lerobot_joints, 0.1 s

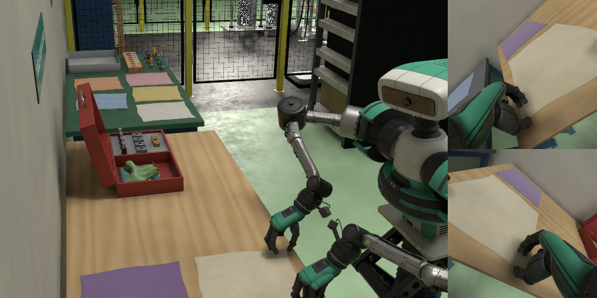R joints 101 44 -115 132 -142 78 -76, 412 -87 21, 0 0 -100, 100 -7 0, 28, tips 15 25 124, 23 68 125, 6 69 125, -10 40 66, -21 39 60. L joints 71 63 -85 133 32 -73 77, 428 149 20, -1 -1 -100, -100 3 1, 28, tips 15 -25 125, 24 -68 125, 6 -68 125, -10 -40 66, -22 -39 60. Torso joints 231. Base. Camera 957 1157 951, -25 -88 -41, -96 26 2
{"right_j1.pos": 101.0, "right_j2.pos": 43.7, "right_j3.pos": -115.3, "right_j4.pos": 132.1, "right_j5.pos": -142.2, "right_j6.pos": 77.5, "right_j7.pos": -75.6, "right_grip.pos": 29, "right_thumb_x.pos": 15.1, "right_thumb_y.pos": 25.4, "right_thumb_z.pos": 124.3, "right_index_x.pos": 23.4, "right_index_y.pos": 68.5, "right_index_z.pos": 125.0, "right_middle_x.pos": 6.2, "right_middle_y.pos": 68.7, "right_middle_z.pos": 125.4, "right_ring_x.pos": -9.9, "right_ring_y.pos": 40.2, "right_ring_z.pos": 66.1, "right_little_x.pos": -21.3, "right_little_y.pos": 39.0, "right_little_z.pos": 59.7, "left_j1.pos": 71.2, "left_j2.pos": 62.8, "left_j3.pos": -85.4, "left_j4.pos": 133.4, "left_j5.pos": 32.2, "left_j6.pos": -73.0, "left_j7.pos": 76.8, "left_grip.pos": 29, "left_thumb_x.pos": 15.0, "left_thumb_y.pos": -25.3, "left_thumb_z.pos": 124.7, "left_index_x.pos": 23.8, "left_index_y.pos": -68.1, "left_index_z.pos": 125.1, "left_middle_x.pos": 5.9, "left_middle_y.pos": -67.9, "left_middle_z.pos": 125.0, "left_ring_x.pos": -9.8, "left_ring_y.pos": -40.3, "left_ring_z.pos": 66.1, "left_little_x.pos": -21.6, "left_little_y.pos": -39.4, "left_little_z.pos": 59.6, "t1.pos": 231.5, "forward.pos": 0.0, "left.pos": 0.0, "turn_left.pos": 0.0}

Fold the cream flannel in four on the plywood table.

{"right_j1.pos": 100.9, "right_j2.pos": 43.8, "right_j3.pos": -115.3, "right_j4.pos": 131.9, "right_j5.pos": -142.2, "right_j6.pos": 77.6, "right_j7.pos": -75.5, "right_grip.pos": 29, "right_thumb_x.pos": 15.2, "right_thumb_y.pos": 25.4, "right_thumb_z.pos": 124.3, "right_index_x.pos": 23.4, "right_index_y.pos": 68.4, "right_index_z.pos": 125.0, "right_middle_x.pos": 6.2, "right_middle_y.pos": 68.2, "right_middle_z.pos": 124.9, "right_ring_x.pos": -9.9, "right_ring_y.pos": 40.2, "right_ring_z.pos": 66.1, "right_little_x.pos": -21.0, "right_little_y.pos": 39.0, "right_little_z.pos": 59.8, "left_j1.pos": 71.1, "left_j2.pos": 62.9, "left_j3.pos": -85.4, "left_j4.pos": 133.3, "left_j5.pos": 32.1, "left_j6.pos": -72.9, "left_j7.pos": 76.8, "left_grip.pos": 29, "left_thumb_x.pos": 15.1, "left_thumb_y.pos": -25.4, "left_thumb_z.pos": 124.3, "left_index_x.pos": 23.8, "left_index_y.pos": -68.2, "left_index_z.pos": 125.1, "left_middle_x.pos": 5.9, "left_middle_y.pos": -68.1, "left_middle_z.pos": 125.1, "left_ring_x.pos": -9.8, "left_ring_y.pos": -40.1, "left_ring_z.pos": 66.4, "left_little_x.pos": -21.4, "left_little_y.pos": -39.4, "left_little_z.pos": 59.7, "t1.pos": 231.5, "forward.pos": 0.0, "left.pos": 0.0, "turn_left.pos": 0.0}
